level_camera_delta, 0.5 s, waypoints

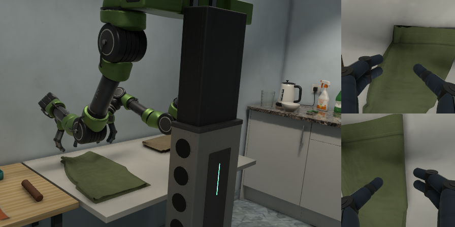R -304 490 1653, -7 99 -8, 69 11 72, 51, tips 0 -34 145, 12 34 147, -12 34 147. L -453 503 1560, 7 99 7, 69 -10 72, 51, tips 0 35 146, 12 -33 147, -12 -34 146. Base. Camera 605, 1 20 98, 100 -6 0

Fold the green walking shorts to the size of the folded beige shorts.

R438556551504500497495t500502500i500497500m500497500 L477545535498500502495t500498500i500502500m500502500 B500500500
